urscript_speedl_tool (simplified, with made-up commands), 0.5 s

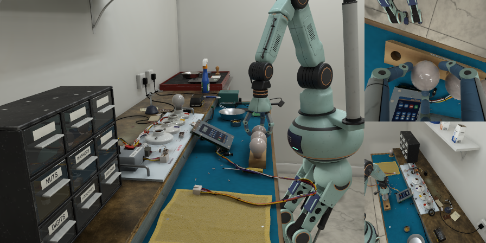R 303 442 1395, 0 100 1, -42 0 -91, 61, tips 0 -37 146, 34 20 147, -34 20 147. Base. Camera 1385, -1 27 96, 100 4 0

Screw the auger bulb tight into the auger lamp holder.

speedl(in_tool([0.000, 0.000, 0.000, 0.00, 0.00, 0.00]), a=5)
rq_move(181)
set_thumb([0.000, 0.020, -0.005])
set_index([-0.024, -0.014, -0.007])
set_middle([0.024, -0.014, -0.007])
set_base([0.000, 0.000, 0.000])
